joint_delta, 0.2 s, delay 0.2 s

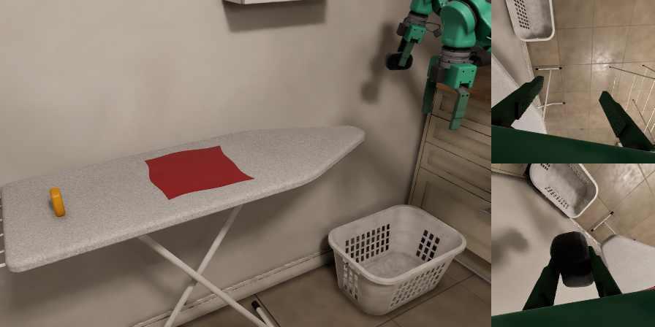R joints 40 -48 58 111 124 142 100, 255 -452 1084, 15 -13 -98, 28 96 -8, 44. L joints -30 -23 87 44 53 -139 83, 402 -1 1070, 0 0 -100, 0 100 0, 104. Torso joints 434. Base. Camera 1083 851 1453, -18 -86 -47, -98 21 0

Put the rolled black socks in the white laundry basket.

R499500501499498501500499 L500501500499501500500500 B501500501
